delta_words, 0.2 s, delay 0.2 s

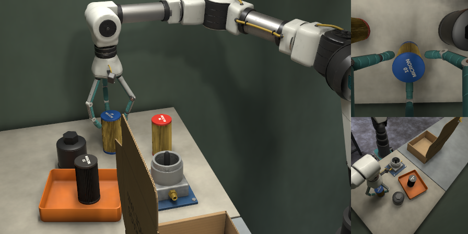R -187 817 1426, 0 100 0, -97 0 26, 66, tips 0 -39 199, 34 20 199, -34 20 199. Base. Camera 1739, 0 49 87, 100 0 0

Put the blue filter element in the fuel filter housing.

R down 1 close 14t500508500i494497500m506496500 B500500500
